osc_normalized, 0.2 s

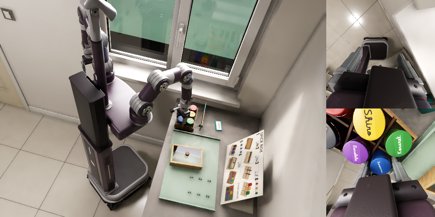R 399 -219 59, -1 0 -100, -17 -99 1, 58. L 103 433 196, 0 -1 -100, 98 -20 0, 94. Base. Camera -528 -895 1544, 46 43 -77, 76 -65 9

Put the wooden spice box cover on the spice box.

[0.003, -0.001, 0.029, 0.000, 0.000, 0.000, -0.39, 0.000, 0.000, 0.000, 0.000, 0.000, 0.000, -1.00, 0.000, 0.000, 0.000]
